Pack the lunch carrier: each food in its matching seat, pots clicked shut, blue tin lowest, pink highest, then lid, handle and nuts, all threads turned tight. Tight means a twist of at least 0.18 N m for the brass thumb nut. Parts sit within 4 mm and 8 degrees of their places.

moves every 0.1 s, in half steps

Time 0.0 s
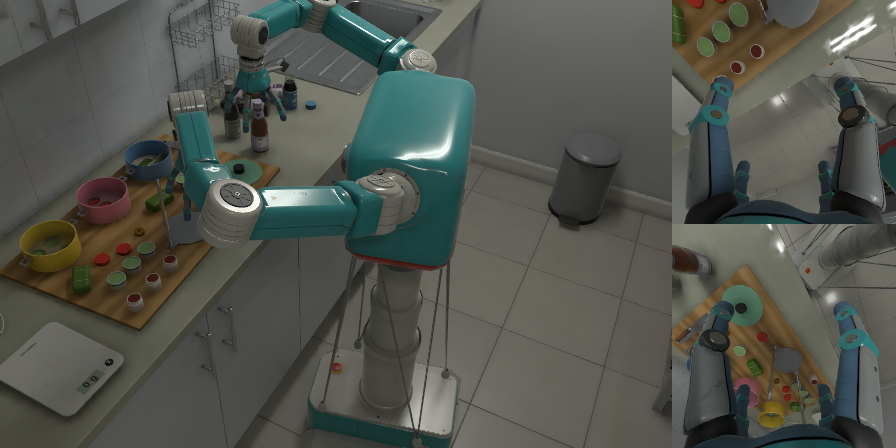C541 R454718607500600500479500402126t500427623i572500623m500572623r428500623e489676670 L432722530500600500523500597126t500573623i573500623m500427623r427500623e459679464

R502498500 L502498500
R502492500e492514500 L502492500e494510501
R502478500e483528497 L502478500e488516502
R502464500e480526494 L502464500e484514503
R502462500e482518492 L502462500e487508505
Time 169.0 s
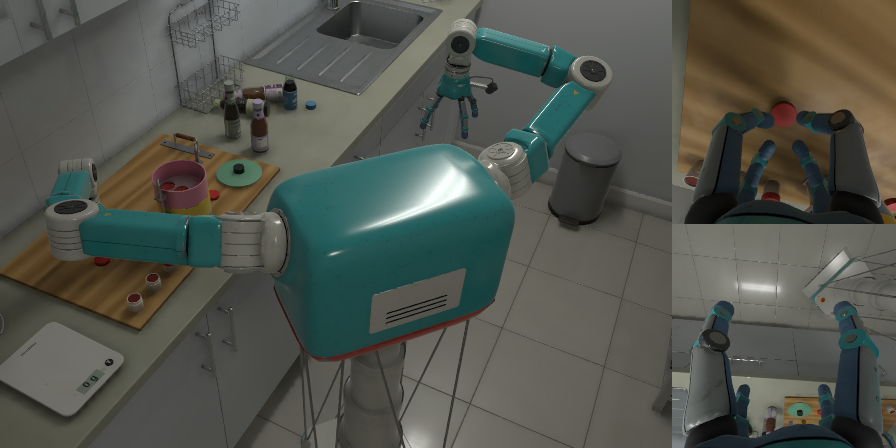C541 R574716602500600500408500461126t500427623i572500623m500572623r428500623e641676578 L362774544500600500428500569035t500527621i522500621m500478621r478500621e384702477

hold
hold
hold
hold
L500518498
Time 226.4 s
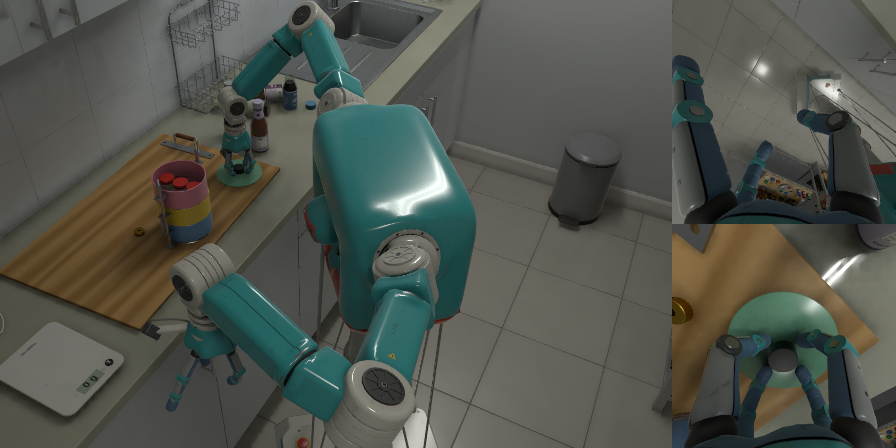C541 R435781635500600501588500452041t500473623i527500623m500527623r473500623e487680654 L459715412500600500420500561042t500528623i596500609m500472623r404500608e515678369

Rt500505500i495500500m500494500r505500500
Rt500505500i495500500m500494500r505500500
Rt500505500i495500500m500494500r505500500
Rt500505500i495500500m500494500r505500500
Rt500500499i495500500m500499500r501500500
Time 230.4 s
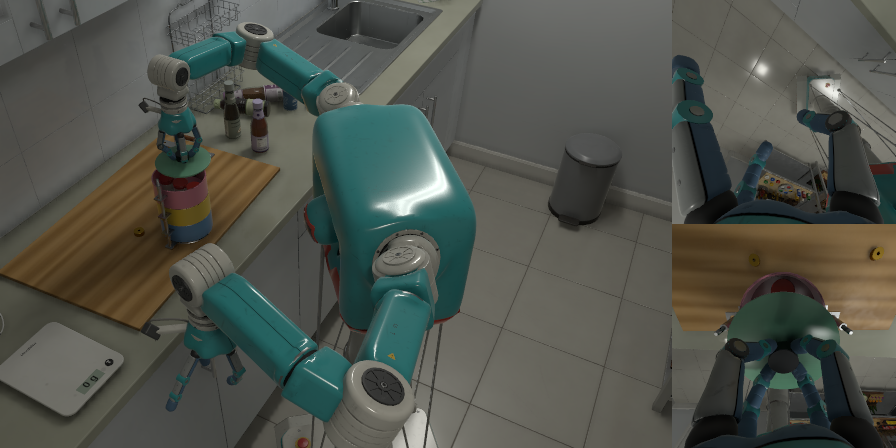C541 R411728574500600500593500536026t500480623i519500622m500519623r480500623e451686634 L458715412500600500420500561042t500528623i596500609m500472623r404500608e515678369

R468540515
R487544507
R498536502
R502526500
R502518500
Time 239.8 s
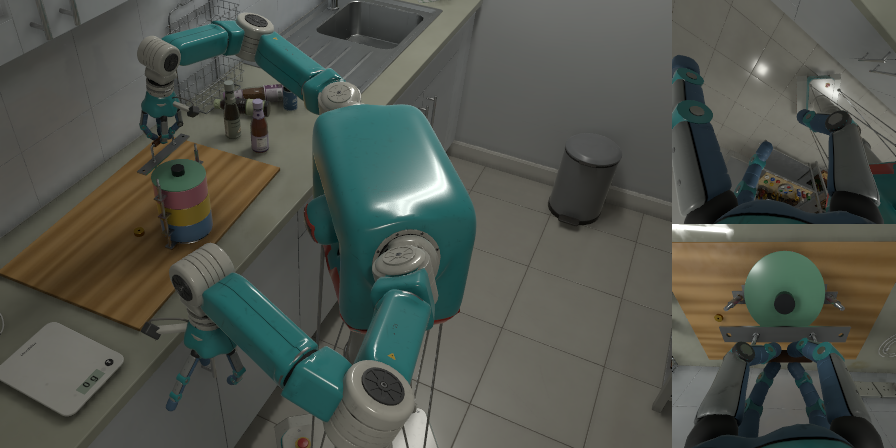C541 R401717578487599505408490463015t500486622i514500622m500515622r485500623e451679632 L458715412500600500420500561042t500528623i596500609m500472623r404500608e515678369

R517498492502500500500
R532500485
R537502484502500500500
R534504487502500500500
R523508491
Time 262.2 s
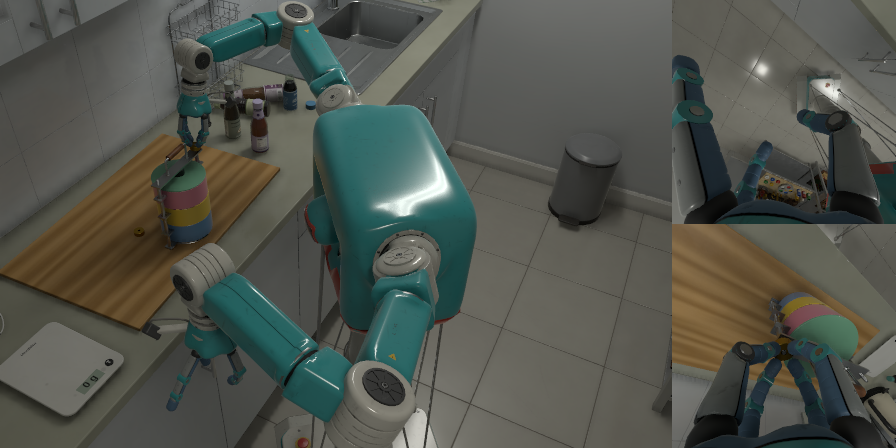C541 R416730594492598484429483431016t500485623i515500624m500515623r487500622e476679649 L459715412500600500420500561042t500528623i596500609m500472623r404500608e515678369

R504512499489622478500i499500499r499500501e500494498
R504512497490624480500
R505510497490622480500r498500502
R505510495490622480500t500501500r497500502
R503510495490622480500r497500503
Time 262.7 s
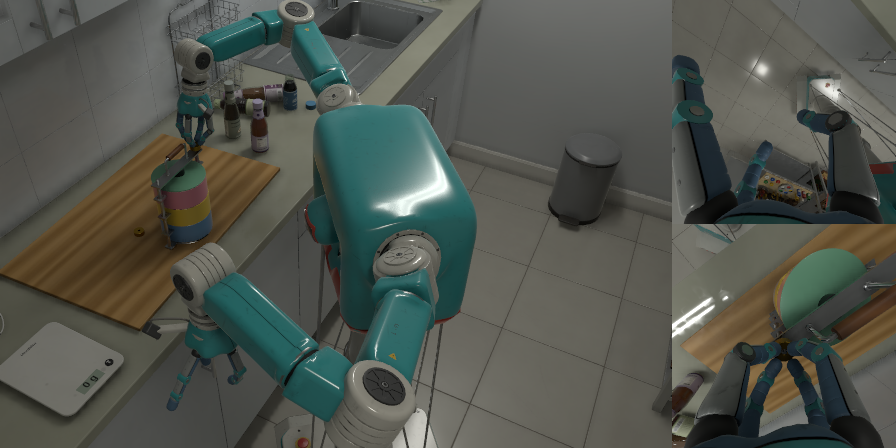C541 R416730594492599485406498535014t500486623i514500624m500514623r488500621e476677649 L459715412500600500420500561042t500528623i596500609m500472623r404500608e515678369

R501510496490622480500r496500503
R501510496488622480500t500499500r496500504
R501510496490622480500r495500504
R499510496490622482500r494500504
R497510496490622482500r493500504
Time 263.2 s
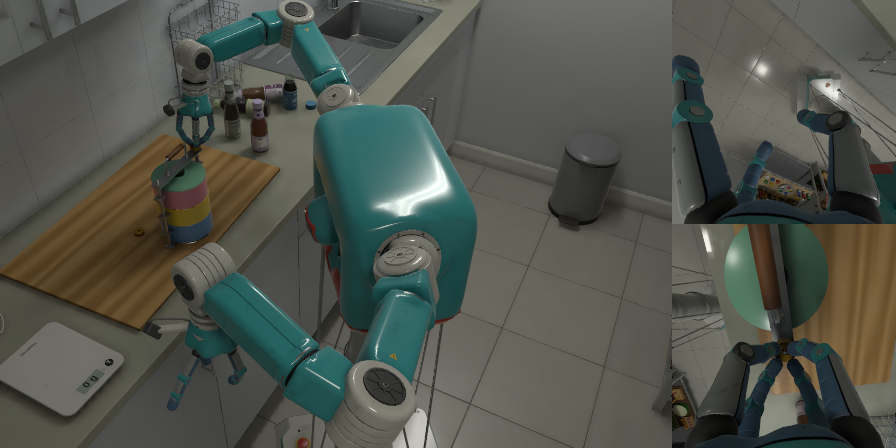C541 R417730594493599485489514598015t500486623i514500623m500514623r488500622e476678649 L459715412500600500420500561042t500528623i596500609m500472623r404500608e515678369

R499510496490622482500r493500504
R499502496492598483500
R500490498496550491500r494500503
R500484500500488500500r501500499
R502486500504430511500r503500498e502492500
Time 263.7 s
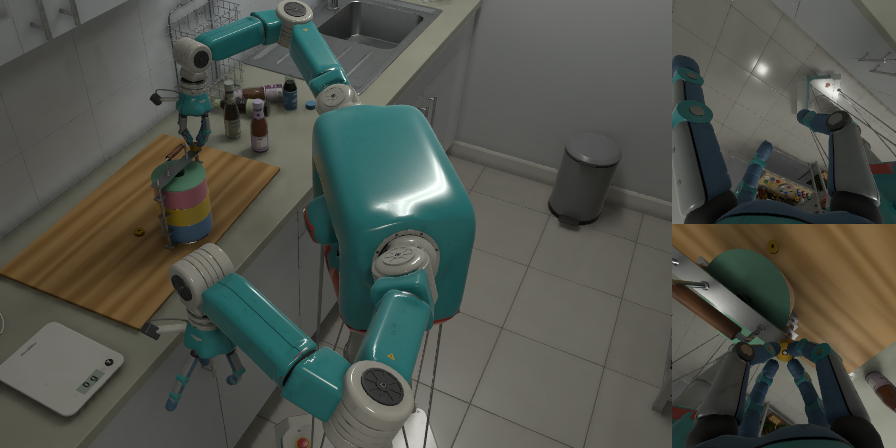C541 R416729594494599484546517587016t500486623i514500623m500515623r482500625e476677649 L458715412500600500420500561042t500528623i596500609m500472623r404500608e515678369

R502494500508394517500r504500498
R500496502508382519500
R500498502508380519500
R502498500508380519500
R502498500508380519500
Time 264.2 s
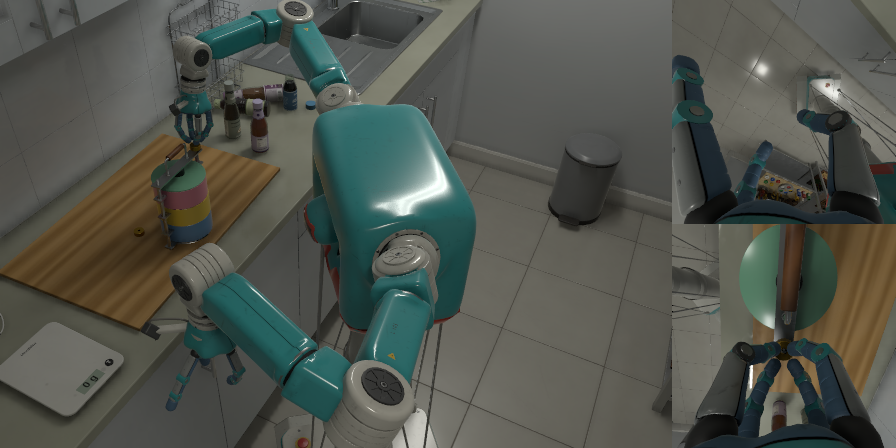C541 R416728594493599484446509584015t500486623i514500623m500514623r486500624e476677649 L458715412500600500420500561042t500528623i596500609m500472623r404500608e515678369

R502498500508380519500
R502498502508382519500
R500498500508380519500
R500498500508380519500
R502498500508380519500e500496498
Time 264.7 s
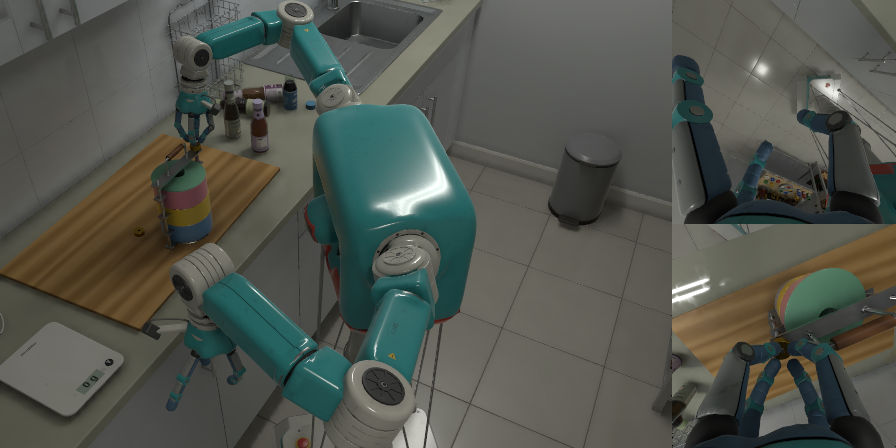C541 R416728594493598484401491489015t500486623i514500623m500514623r486500624e476678649 L459715412500600500420500561042t500528623i596500609m500472623r404500608e515678369

R502498500508380519500
R502496500508380519500
R502498502510380518500
R500498502508380519500
R500498500508382519500
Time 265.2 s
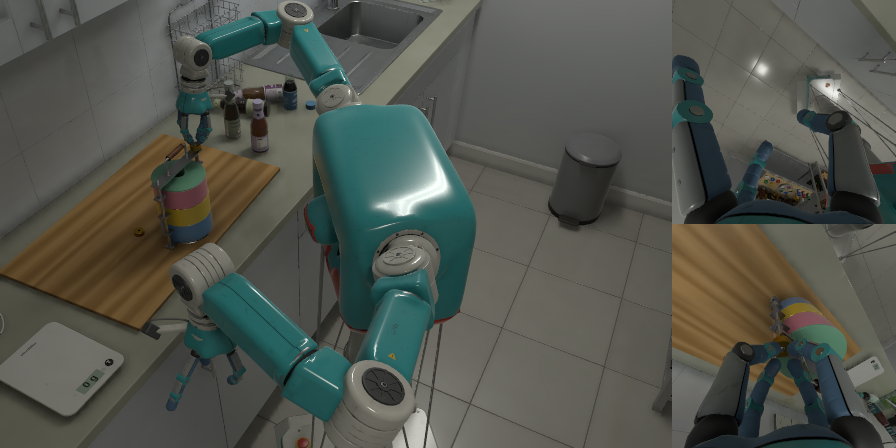C541 R416728594493598484468482407015t500486623i514500623m500514623r486500624e476678649 L459715412500600500420500561042t500528623i596500609m500472623r404500608e515678369

R502498500508380519500
R502498500507404515500
R502498500504454507500
hold
hold
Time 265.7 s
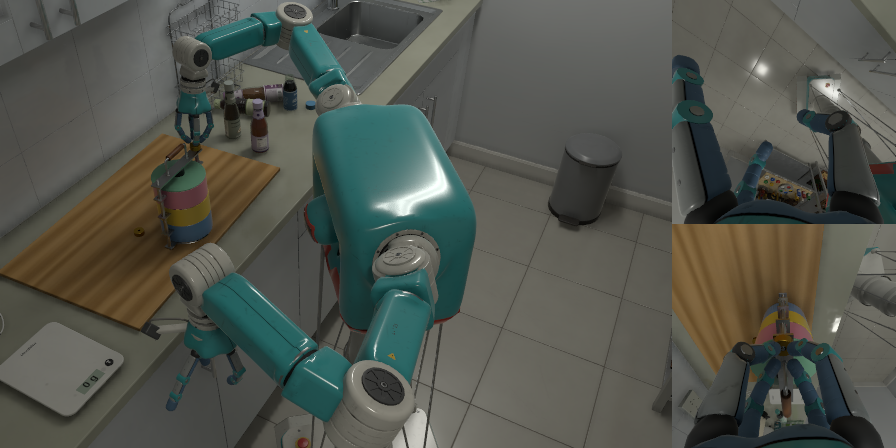C541 R416729594494598484533487406015t500486623i514500623m500514623r486500624e475679649 L458715412500600500420500561042t500528623i596500609m500472623r404500608e515678369

hold
R500496502504452507500
R500496502507402515500
R502498500508382519500e502496500
R502498500508380519500
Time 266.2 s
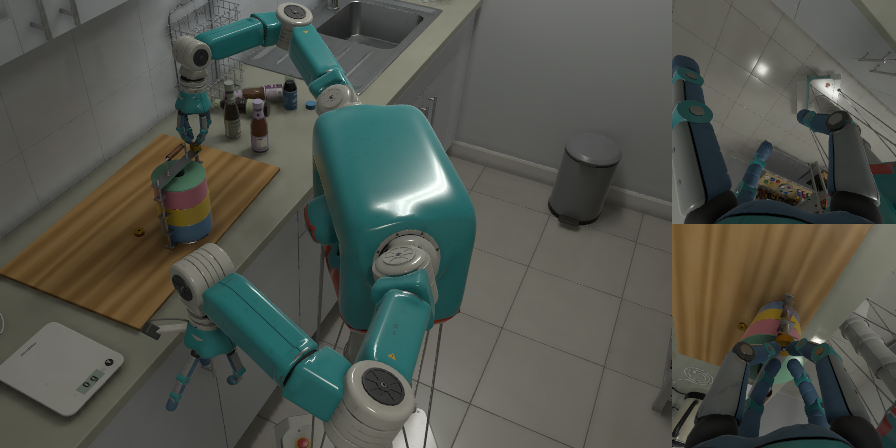C541 R416728594494599484571493430015t500486623i514500623m500514623r486500624e475679649 L459715412500600500420500561042t500528623i596500609m500472623r404500608e515678369

R502496500508380519500
R502498500508378519500
R502500502508380519500
R500500500508388519500
R502512500504428511500
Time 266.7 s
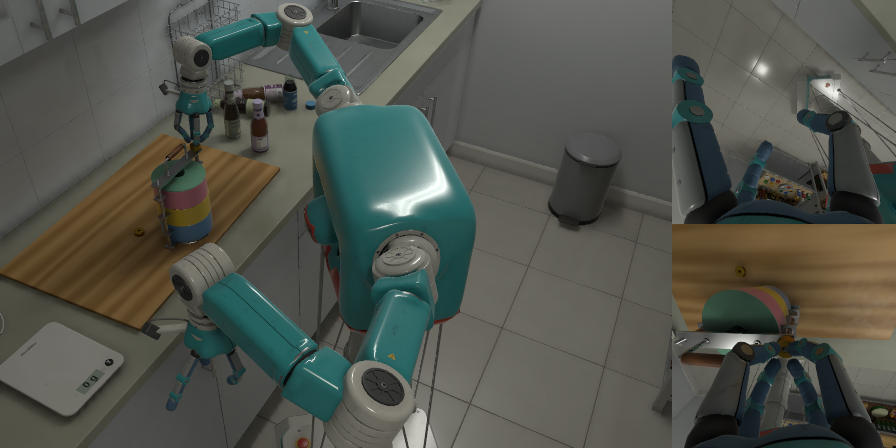C541 R416729594493599485590513541015t500486623i514500623m500514623r486500624e475680649 L459715412500600500420500561042t500528623i596500609m500472623r404500608e515678369

R502522500500480502500
R502518502496544493500
R500514502493594485500
R500512500492618479500
R504510497492622479500i503500502
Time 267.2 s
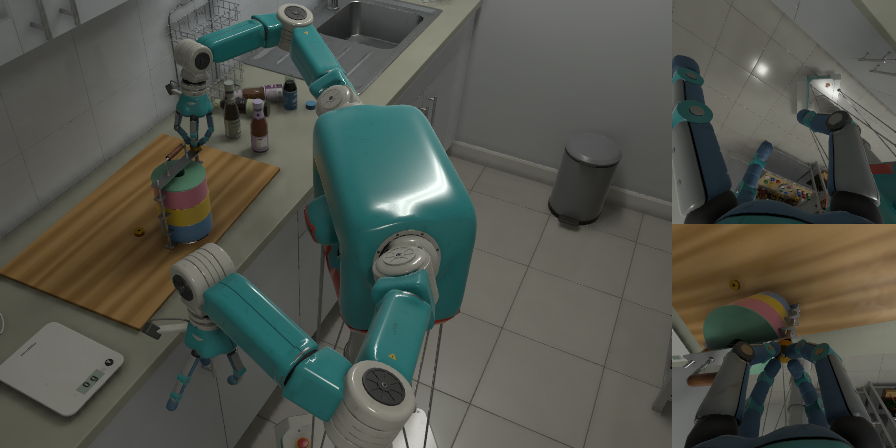C541 R416731594493599485600507498016t500486623i511500621m500515623r486500624e475680649 L459715412500600500420500561042t500528623i596500609m500472623r404500608e515678369

R503510495490622480500i504500503e502492500
R501510496490622480500
R501508496490624480500i505500504
R502508498490622480500i506500505
R502508498490622480500i507500505
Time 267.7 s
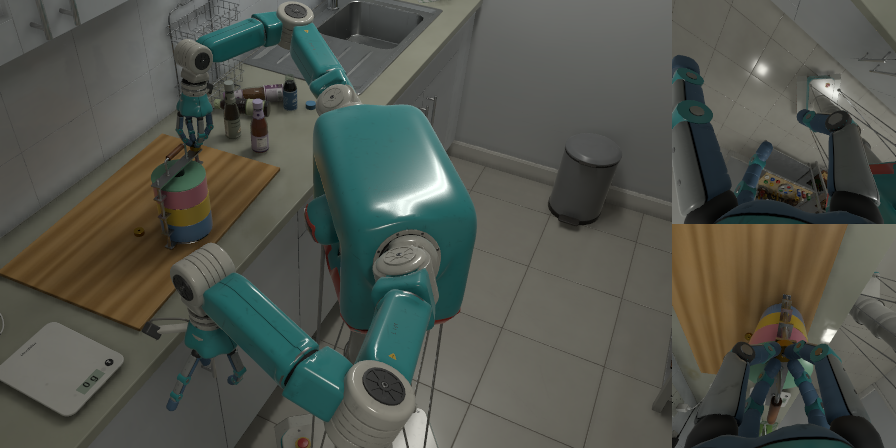C541 R416731594493598484552490415015t500486623i510500621m500515623r486500624e476679649 L459715412500600500420500561042t500528623i596500609m500472623r404500608e515678369

R501510496490622480500i509500505
R501510496492622479500i510500505
R501510496492622479500i510500505
R502510498490622480500i511500505
R502510498490622480500t500501500r499500500
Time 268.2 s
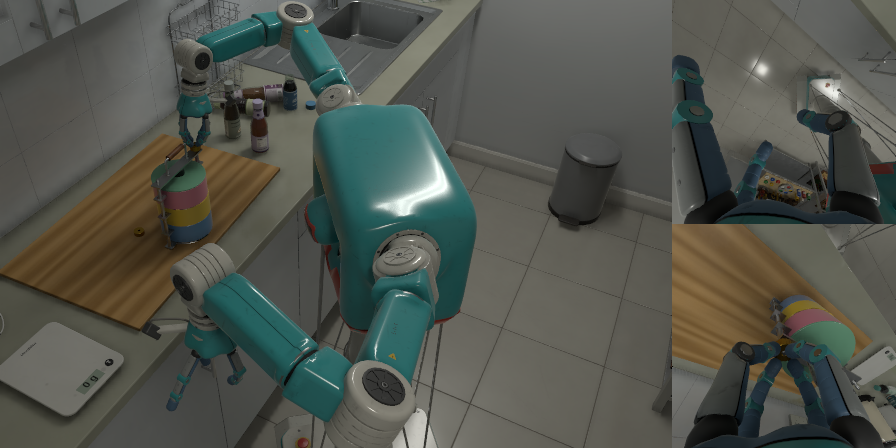C541 R416731594492598484447483417016t500486623i511500622m500514623r487500623e476679649 L459715412500600500420500561042t500528623i596500609m500472623r404500608e515678369

R504510497490622480500i511500504
R504510497490622480500r498500501
R502510498490622480500i511500504
R501508496492622479500e498496498
R501508496492622479500i504500501r498500502e498496498
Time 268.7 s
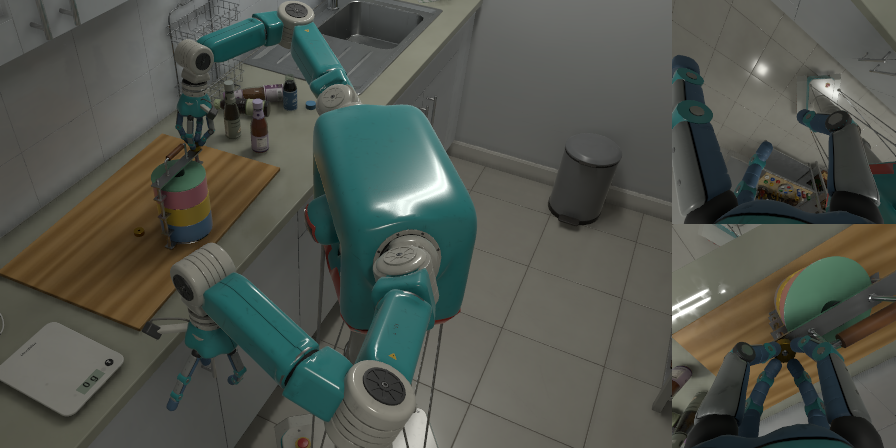C541 R417731594492598485403496523015t500486623i521500626m500514623r487500622e476678649 L459715412500600500420500561042t500528623i596500609m500472623r404500608e515678369

R501508496490622480500i495500498e500498500
R502508498490622480500i493500497
R501508496490622480500r497500503
R499508496490622482500i497500498
R500508498490624482500i498500499
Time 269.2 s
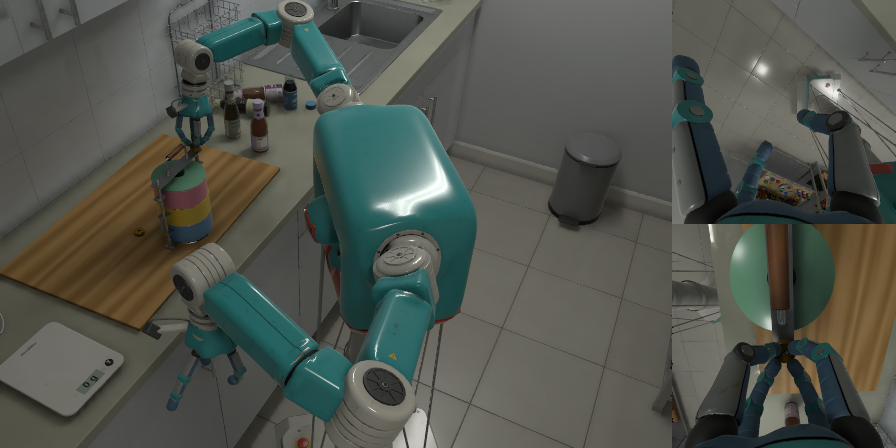C541 R417731594493599485467512594014t500487623i515500624m500514623r487500622e476678649 L459715412500600500420500561042t500528623i596500609m500472623r404500608e515678369

R500508498490624480500
R500506498492614481500r497500502
R500494498495574487500
R502482498497522496500m500501501
R502482498502458508500r499500500
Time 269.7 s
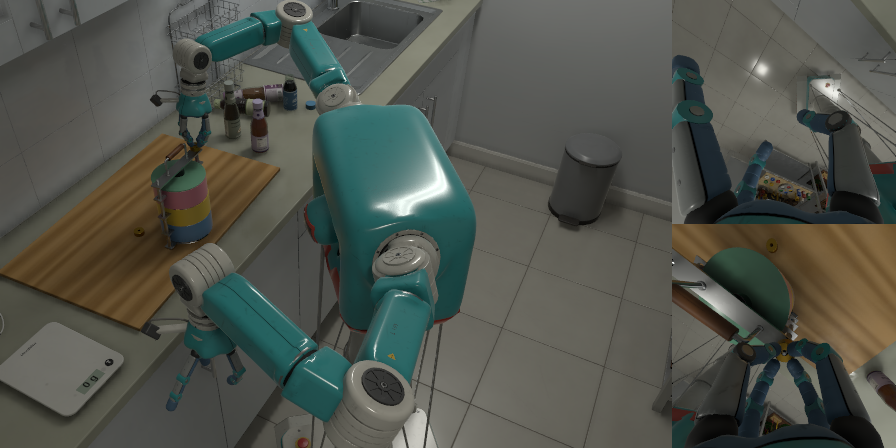C541 R416730594494599484551517584014t500487623i514500623m500514623r484500625e476677649 L458715412500600500420500561042t500528623i596500609m500472623r404500608e515678369

R502490500507408515500r502500499
R502496502508384519500
R500498502508382519500e502496500
R500498500508382519500r501500499
R502496500508388517500
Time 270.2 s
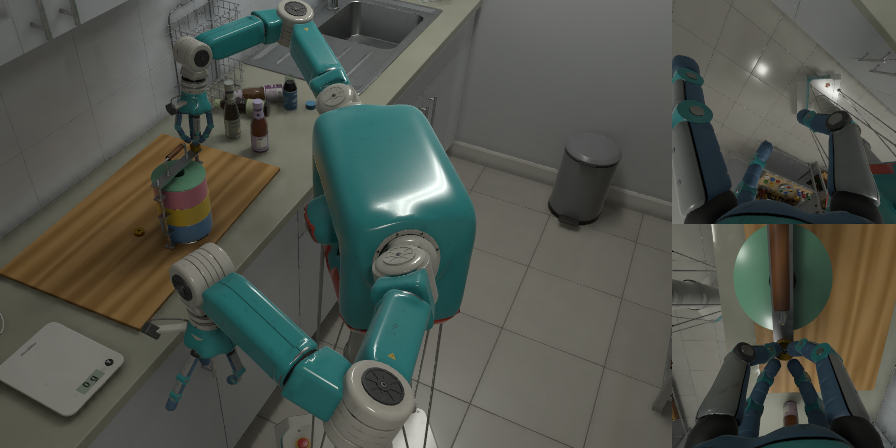C541 R416729594493598484455511589015t500487623i514500623m500515623r486500624e476677649 L458715412500600500420500561042t500528623i596500609m500472623r404500608e515678369

R502498502504428511500
hold
hold
hold
R502498500504452507500
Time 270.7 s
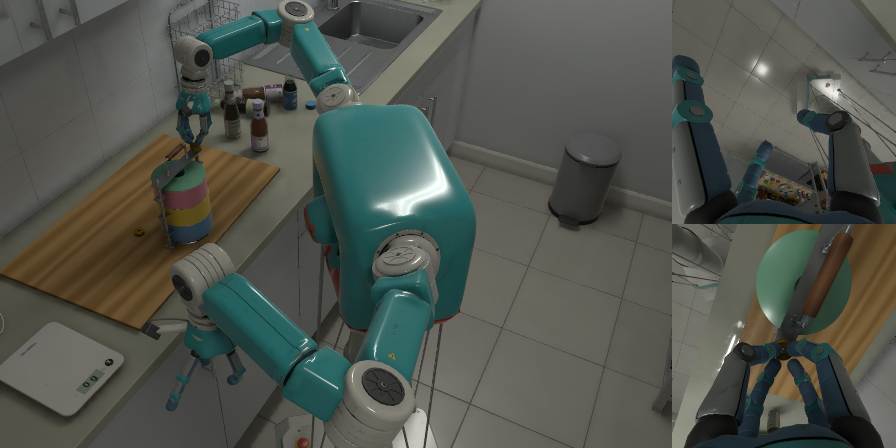C541 R416729594493598484430506571015t500487623i514500623m500515623r486500623e476677649 L459715412500600500420500561042t500528623i596500609m500472623r404500608e515678369

R500498500507402515500
R500498500508382519500
R502498500508380519500
R502498502510380518500
R502498500508380519500
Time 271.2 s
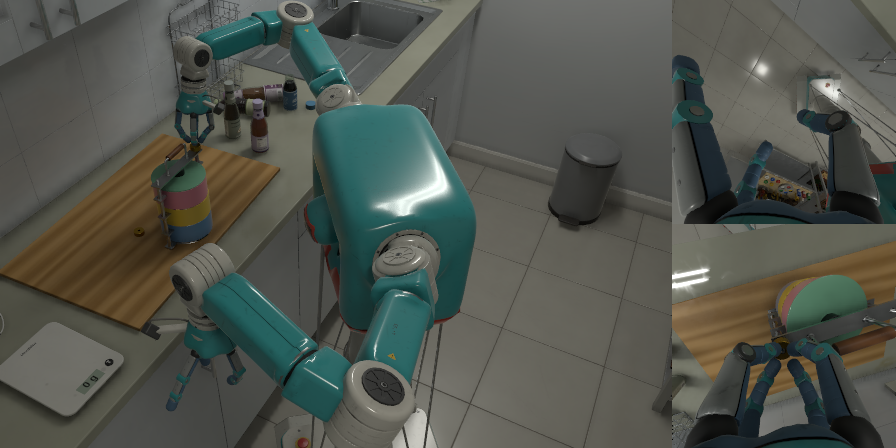C541 R417729594493598484403490478015t500487623i514500623m500515623r486500623e476678649 L459715412500600500420500561042t500528623i596500609m500472623r404500608e515678369

R500498500508380519500e502494500
R500498500508380519500
R502496500508380519500
R502498500508380519500
R502498500508380519500
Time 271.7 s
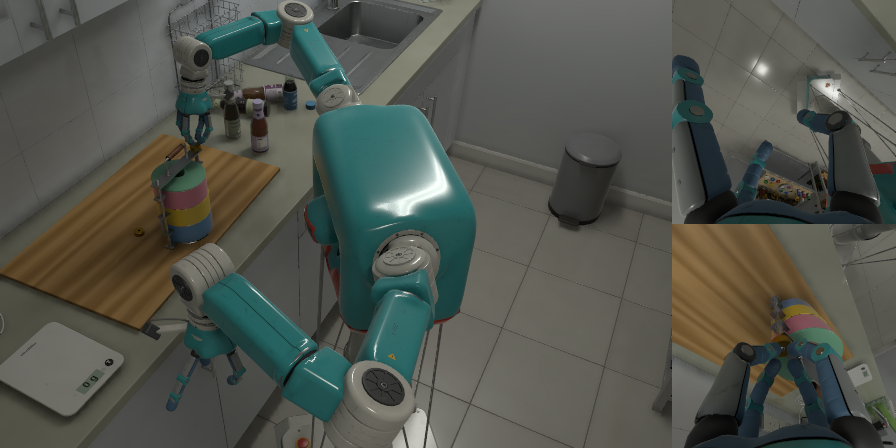C541 R416729594493598484479483404015t500487623i514500623m500515623r486500623e476678649 L459715412500600500420500561042t500528623i596500609m500472623r404500608e515678369

R502498502508380519500
R500496500508380521500
R500496500508380521500
R502498500510380518500
R502498500510380518500
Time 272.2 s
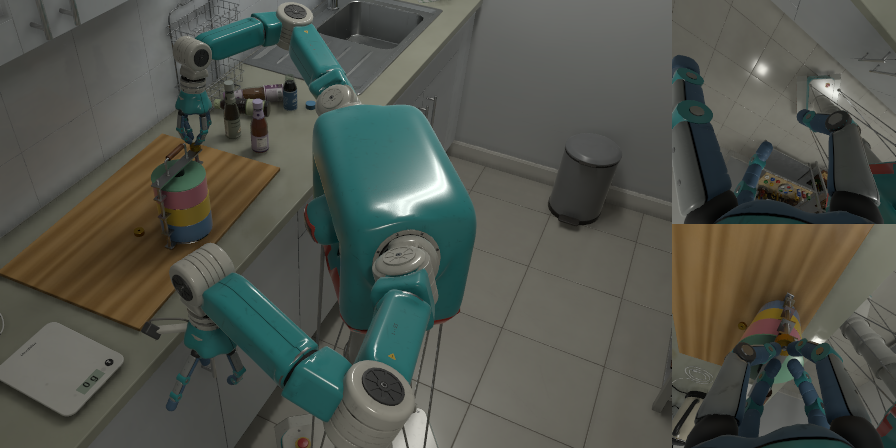C541 R416729594493599484579495439015t500487623i514500623m500515623r486500623e475679649 L459715412500600500420500561042t500528623i596500609m500472623r404500608e515678369

R502498502508380519500
R502498502508378519500
R502498500508380519500e500494498
R502500500508388517500
R502510500504428511500
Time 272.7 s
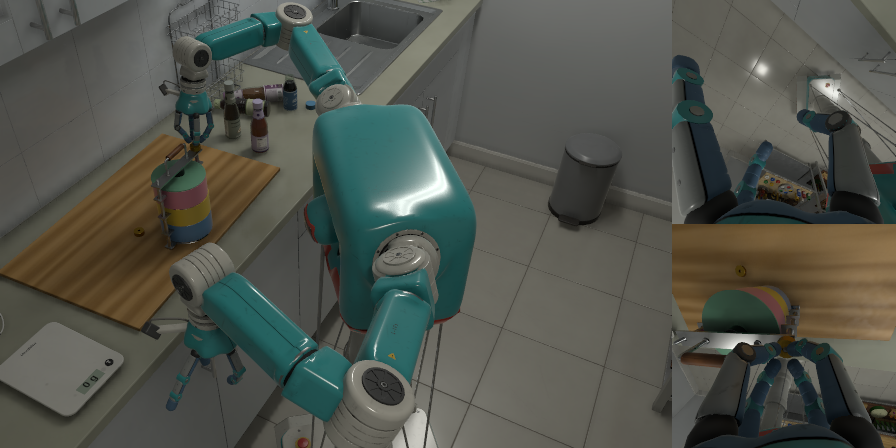C541 R416729594493599484590513541015t500487623i514500623m500515623r486500623e475679649 L459715412500600500420500561042t500528623i596500609m500472623r404500608e515678369

R502522502501482504500
R500518502496544493500
R502512500493594485500t500499500
R502512500492618479500i502500502m500499500
R502512500492622479500
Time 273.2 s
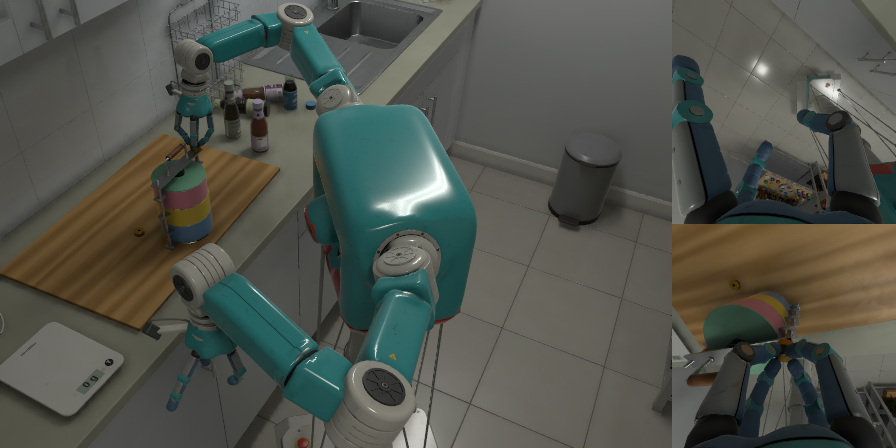C541 R416731594493599484600507498015t500486623i512500621m500515623r486500623e476680649 L459715412500600500420500561042t500528623i596500609m500472623r404500608e515678369

R502510498490622480500i503500503
R502510498490622480500i504500503
R502510498490622480500i505500504
R501508496490622480500i507500505
R501508494490622480500i509500505
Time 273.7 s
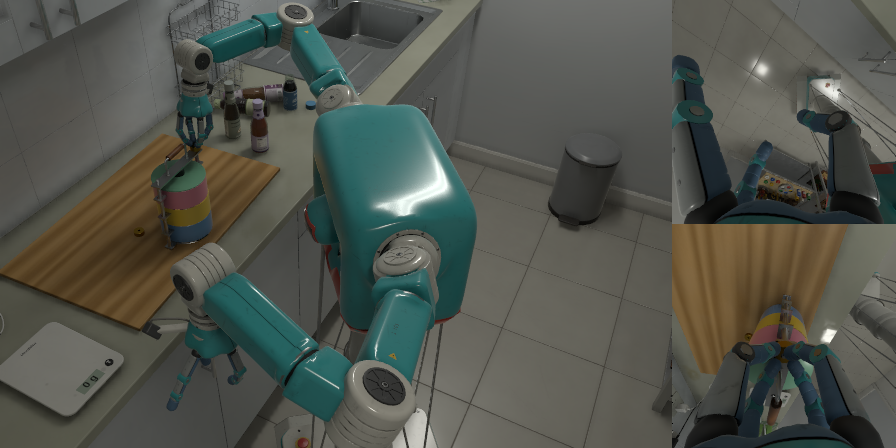C541 R417731594493598484543489410016t500486623i509500621m500515623r486500623e476680650 L459715412500600500420500561042t500528623i596500609m500472623r404500608e515678369

R501508496492622479500i510500505
R501508496492622479500i511500506
R501510496490622480500r499500501e500494498
R501510496490624482500i512500505
R501510496490622480500i512500505r497500502
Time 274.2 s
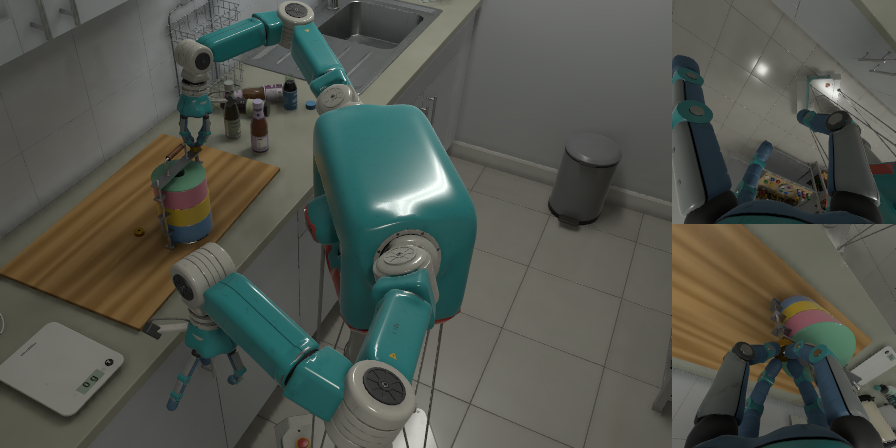C541 R417731594493598484447482417015t500486623i511500622m500514623r488500622e476678649 L459715412500600500420500561042t500528623i596500609m500472623r404500608e515678369

R501510496490622480500i512500505
R502510498490622480500i511500504
R504510497490622480500t500501500i500500499r496500503
R504510497490622480500i494500497r495500504
R503510495490622480500i493500497
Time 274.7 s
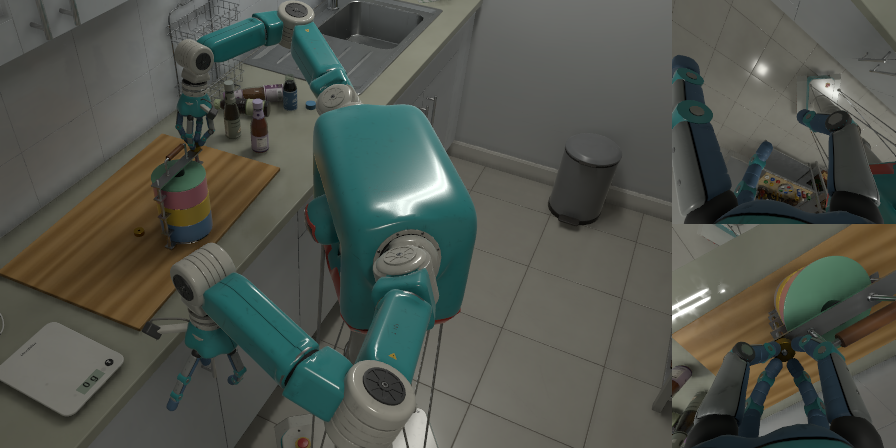C541 R416731594492598484403496524015t500486623i519500625m500514623r489500621e476678649 L459715412500600500420500561042t500528623i596500609m500472623r404500608e515678369

R501510496490614480500i495500498r494500504
R501510496493574487500r493500505
R501510496497528495500r492500505
Rr491500505
Rr490500506
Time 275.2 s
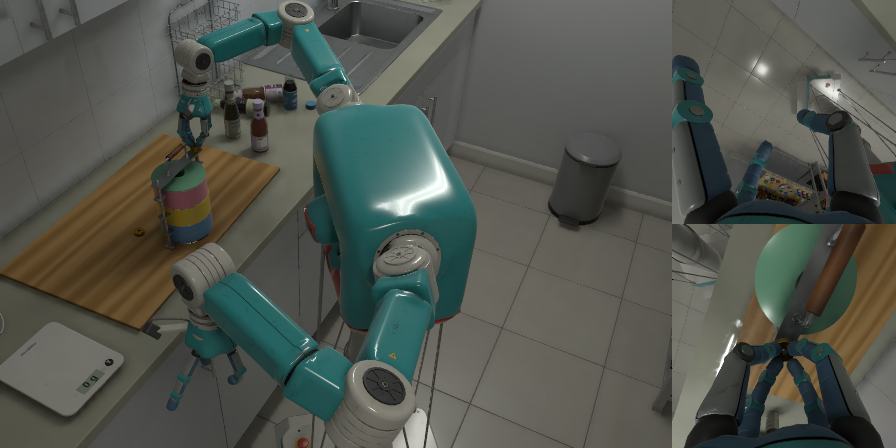C541 R416731594492599485429505570014t500486623i514500623m500514623r490500621e476678649 L459715412500600500420500561042t500528623i596500609m500472623r404500608e515678369

Rr489500506
R501510496497510496500r488500506
R501510496496550491500r487500506
R501510496492594483500r487500506
R501510496490616482500r486500506
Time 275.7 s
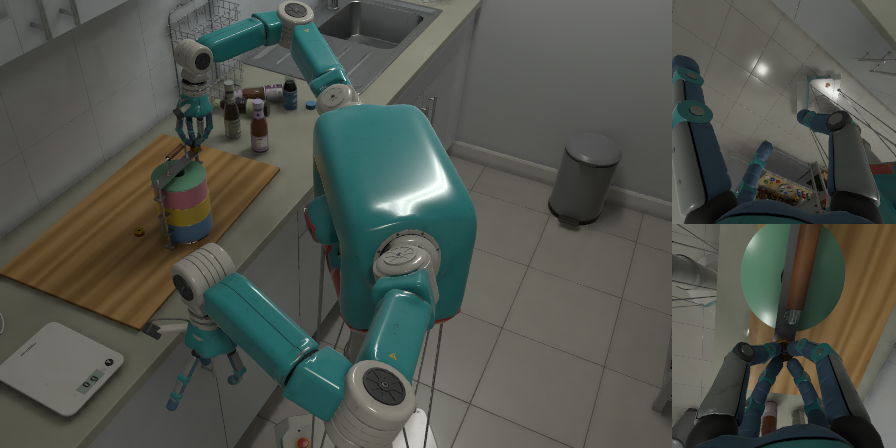C541 R416731594492599485457510590014t500486623i514500623m500514623r489500622e476678649 L459715412500600500420500561042t500528623i596500609m500472623r404500608e515678369

R501512496490622480500r486500506e500494498
R501512496490622480500r485500505
R499508496490614482500
R500496498494572489500r484500505
R502486498499520496500
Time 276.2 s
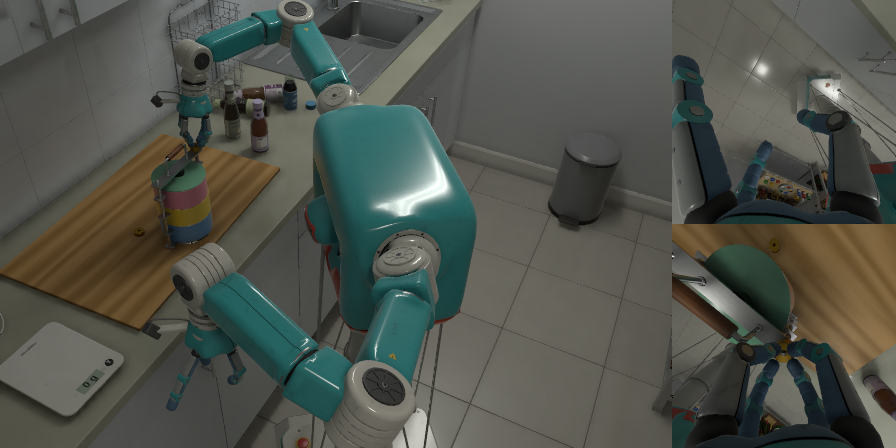C541 R416731594493599484548517586014t500486623i514500623m500514623r483500625e476677649 L459715412500600500420500561042t500528623i596500609m500472623r404500608e515678369

R502484498504458507500m500501500r503500499
R502490500505410515500m500501500r510500497
R502496502508386519500m500501500r510500496
R500496502508380519500m500499500r506500497
R500498500508380519500m500499500
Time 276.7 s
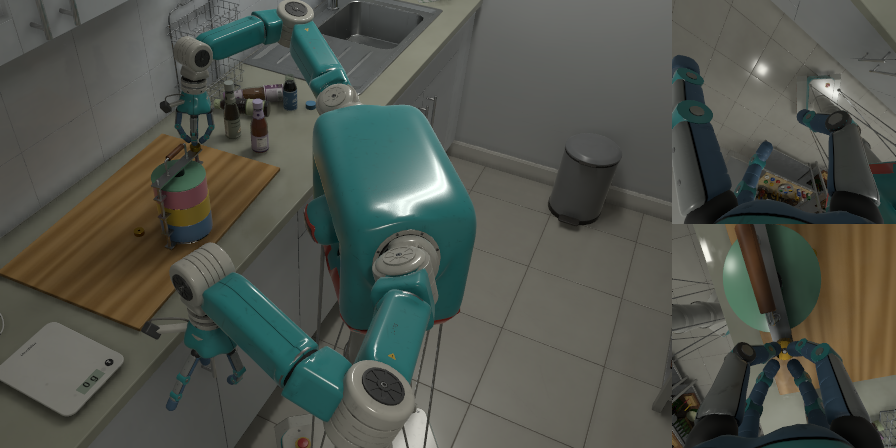C541 R417729594493599484476513596015t500486623i514500623m500514623r485500624e476677649 L459715412500600500420500561042t500528623i596500609m500472623r404500608e515678369

R500498500508380519500
R502498500508380519500r501500500
R502498502508380519500
R502498500508382519500
R500498500510380518500e500496500
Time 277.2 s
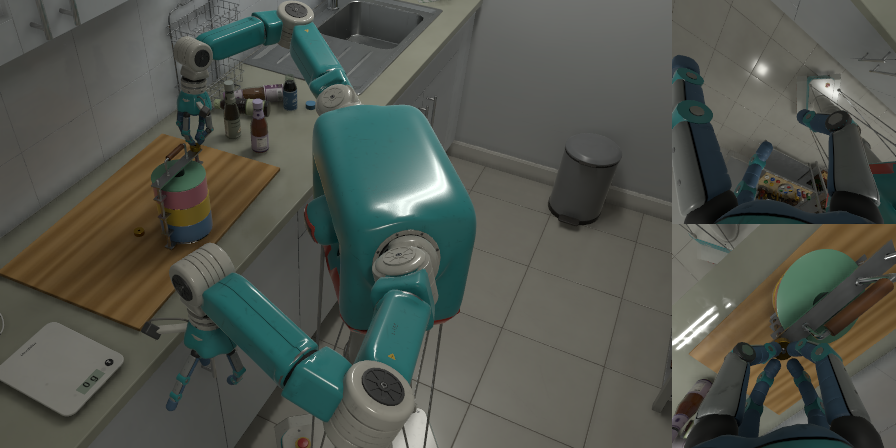C541 R417729594493598484402496522014t500486623i514500623m500514623r486500623e476678649 L459715412500600500420500561042t500528623i596500609m500472623r404500608e515678369

R500498500510380518500
R502496500508380519500
R502498502508380519500
R502498502508380519500
R502498500508380519500
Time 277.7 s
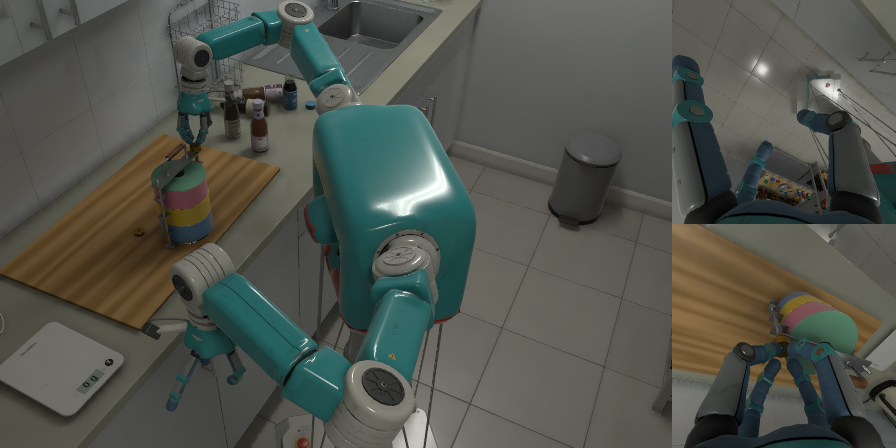C541 R417729594493598484438483423014t500486623i514500623m500514623r486500623e476678649 L459715412500600500420500561042t500528623i596500609m500472623r404500608e515678369

R500498500508378519500
R500498500508380519500
R502498500508380519500
R502498500508380519500
R502498500508380519500
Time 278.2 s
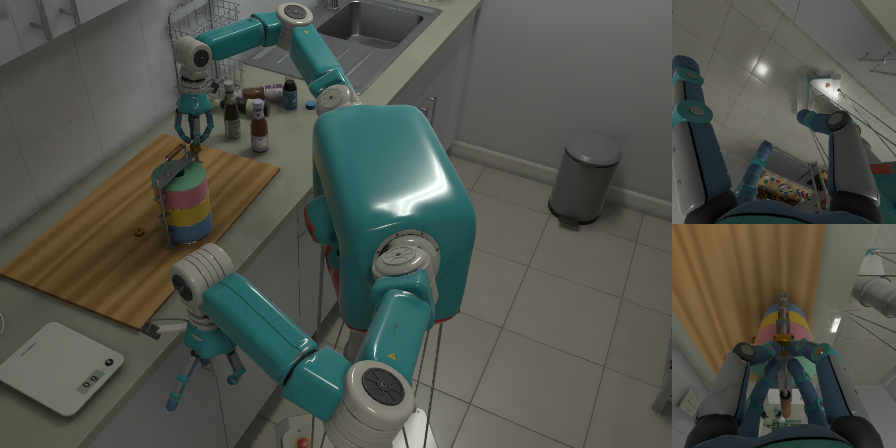C541 R416729594494598484544488411014t500486623i514500623m500514623r486500623e475680649 L459715412500600500420500561042t500528623i596500609m500472623r404500608e515678369

R502496500508380521500e500496498
R502496502508380521500
R502496502508380519500
R502500502510380518500
R500498500508382519500
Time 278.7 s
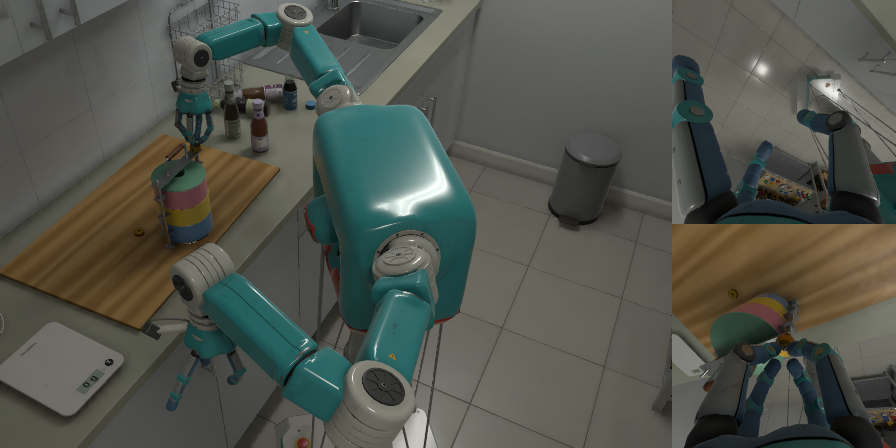C541 R417729594493599484600507500014t500486623i514500623m500514623r486500623e475680649 L459715412500600500420500561042t500528623i596500609m500472623r404500608e515678369

R500500500508388517500
R502512500504428511500
R502522500501482504500
R502516502496546493500
R502512500493594485500
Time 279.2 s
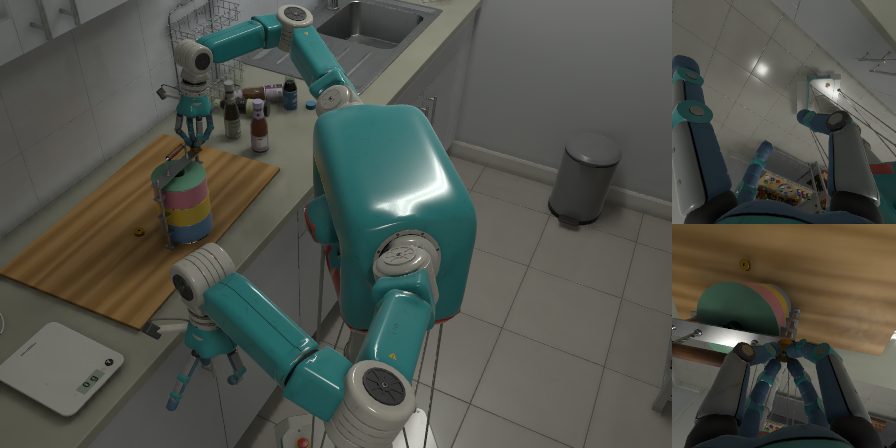C541 R416731594493598484591513538014t500486623i512500622m500514623r486500623e475681650 L459715412500600500420500561042t500528623i596500609m500472623r404500608e515678369

R502512500492616479500i502500502
R502512498492620479500e500496500
R502510498490622480500i504500503
R501510496490622480500
R501510496490624480500i505500504
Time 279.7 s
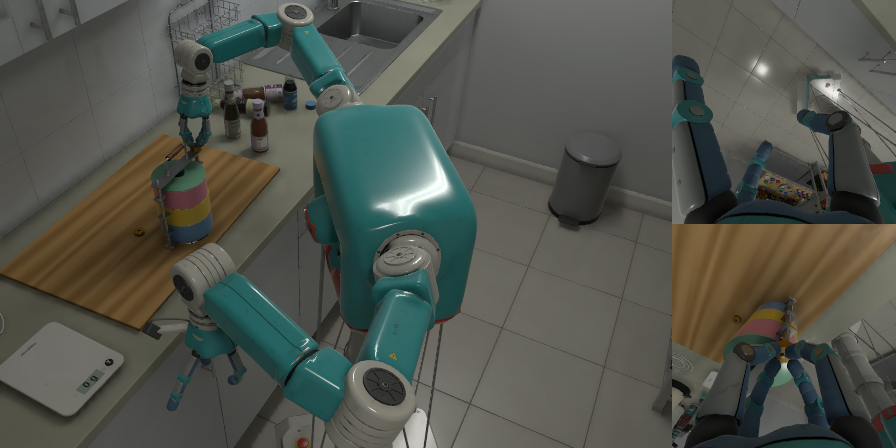C541 R416731594493599484578496437015t500486623i511500621m500514623r486500623e476680649 L459715412500600500420500561042t500528623i596500609m500472623r404500608e515678369

R501510496490614482500i506500504
R501510496493574487500i507500505
Ri508500505
Ri509500506
Rt500499500i510500506
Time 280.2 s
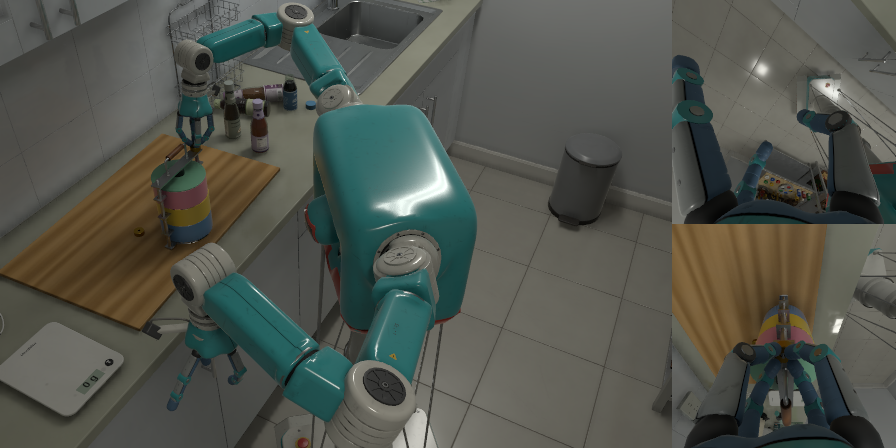C541 R417731594493598484533487407014t500486623i510500621m500514623r486500623e476680650 L459715412500600500420500561042t500528623i596500609m500472623r404500608e515678369

R499510496500510498500i511500506
R499510496496550491500i512500506
R499510496493594485500i513500506
R499510496490618482500i514500506
R499510496490622482500i514500506
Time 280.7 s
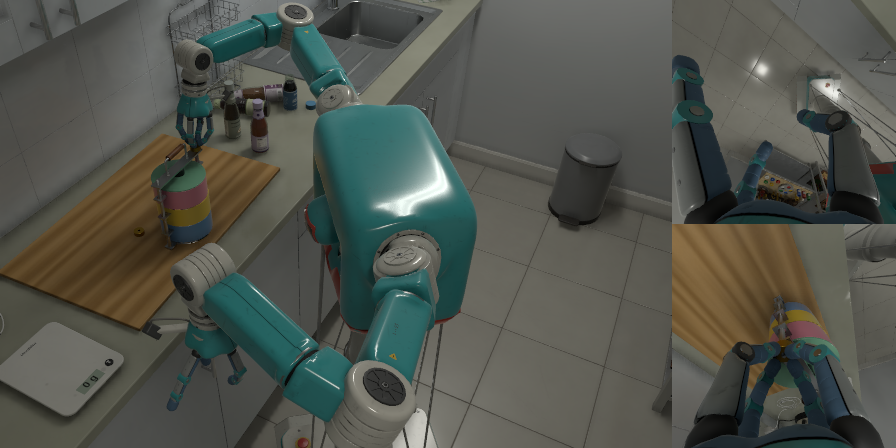C541 R417731594493599485488484402015t500486623i511500622m500514623r486500623e476680649 L459715412500600500420500561042t500528623i596500609m500472623r404500608e515678369

R500510498490622482500i515500505
R500510498490622480500i515500505e500494498
R501510496490622480500
R501510496492622479500r497500502
R504510497492622479500t500501500i499500500
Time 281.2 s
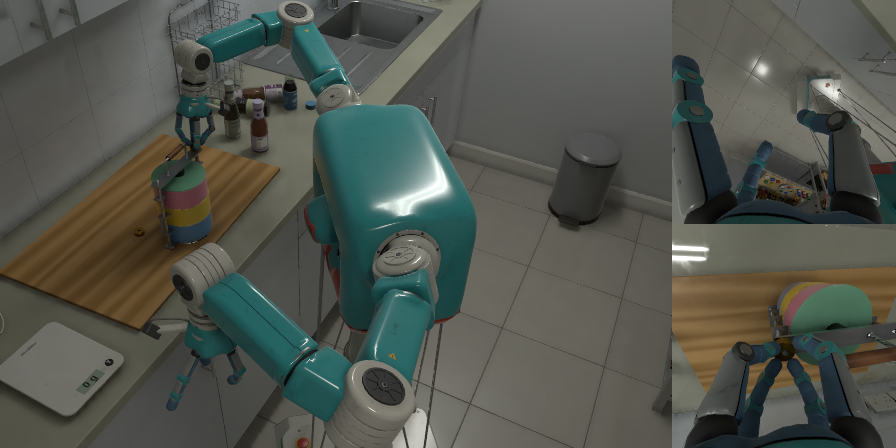C541 R416731594492598484406488469015t500485623i523500627m500514623r488500621e476678649 L459715412500600500420500561042t500528623i596500609m500472623r404500608e515678369

R503510495490622480500i491500497r496500503
R503510495490622482500i490500496
R501508496490622480500i493500497r495500504
R501508496490622480500
R501508496490622482500r493500505
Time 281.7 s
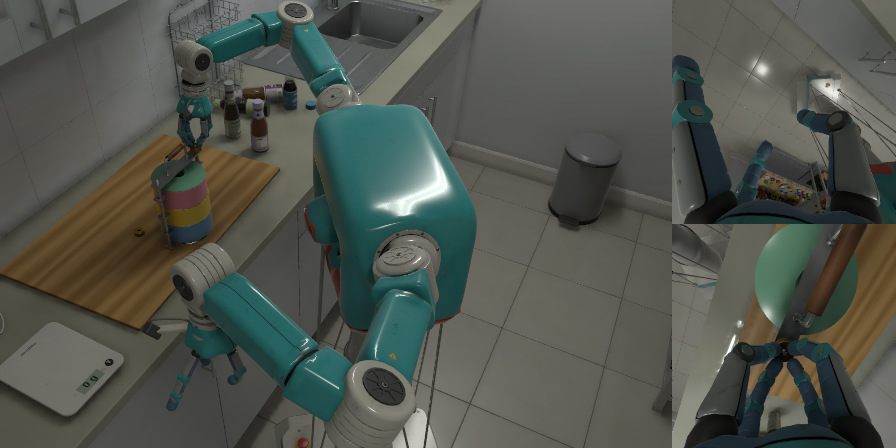C541 R417731594493599485430506571014t500486623i515500624m500514623r489500621e476678649 L459715412500600500420500561042t500528623i596500609m500472623r404500608e515678369

R501508496490622482500r492500505
R500508498490622482500r491500506
R500508498490622480500r489500506
R500506498490614482500r488500506e500494498
R501494496494574489500r487500506
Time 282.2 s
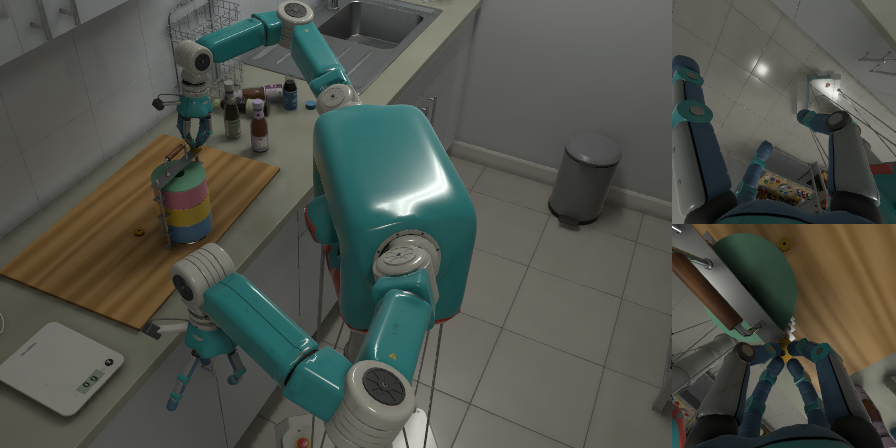C541 R416731594493599484541517590014t500486623i514500623m500514623r491500621e476678649 L459715412500600500420500561042t500528623i596500609m500472623r404500608e515678369

R501482496499522496500r485500506
R502484498503458505500r488500504
R500490500505410513500r502500498
R502496502508390517500r507500497
R502498502508384519500r507500497
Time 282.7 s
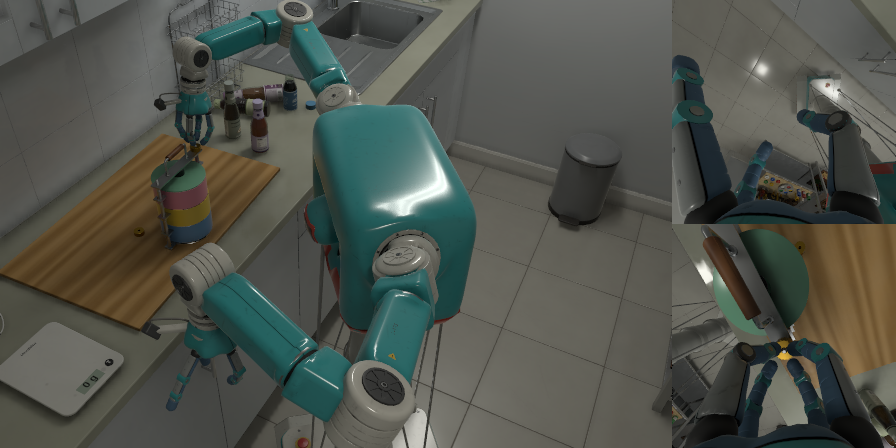C541 R417729594493599484500516599014t500486623i514500623m500514623r482500625e476678649 L459715412500600500420500561042t500528623i596500609m500472623r404500608e515678369

R500498500508382519500r504500498
R500498500508382519500
R502498500508382519500
R502498502508384519500
R502498502508382519500
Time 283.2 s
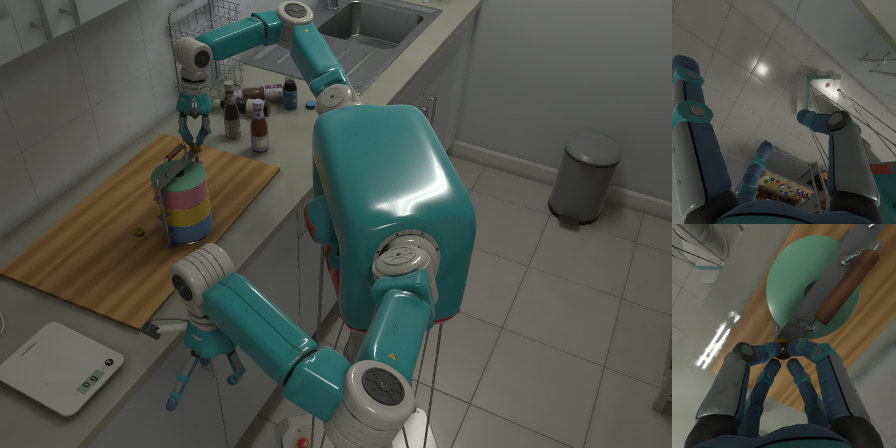C541 R416729594493598484416503555014t500486623i514500623m500514623r485500623e476678649 L459715412500600500420500561042t500528623i596500609m500472623r404500608e515678369

R502500500508390517500
R502512500504430511500e500496498
R500522500500482502500e500498500
R500516500496544493500
R502508500495592485500
